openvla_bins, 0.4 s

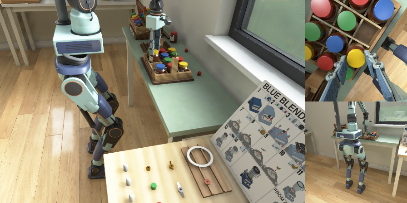R 11 -283 1178, -4 80 60, -51 50 -70, 43. Base. Camera 1395, 4 -80 -60

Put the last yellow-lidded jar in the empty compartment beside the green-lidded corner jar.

127 142 139 128 128 128 55 128 128 128
